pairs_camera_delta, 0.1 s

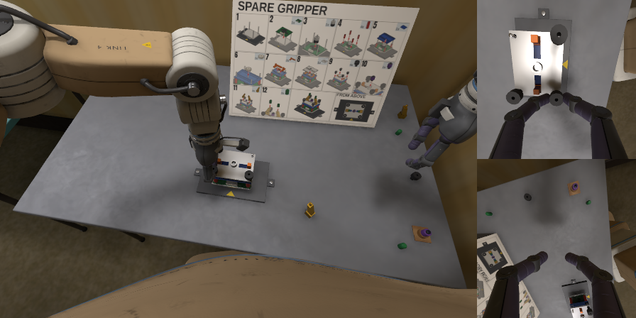R 367 -13 475, 0 50 87, -44 78 -45, 27, tips 0 -22 145, 0 22 146. L -64 25 578, 0 50 86, -9 86 -50, 16, tips 0 16 146, 0 -16 146. Base. Head -5 60. Camera 623, 0 -50 -87

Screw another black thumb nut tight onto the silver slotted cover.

R: position x=+0 y=+0 z=+0 grip=-1 thumb thumb_x=+0 thumb_y=+0 thumb_z=+0 index index_x=+0 index_y=+0 index_z=+0 | L: position x=+0 y=+0 z=+0 rotation rx=+0.2 ry=+0.5 rz=+0.9 grip=-15 thumb thumb_x=+0 thumb_y=-17 thumb_z=-8 index index_x=+0 index_y=+24 index_z=-12 | base forward=+0 left=+0 turn_left=+0.0
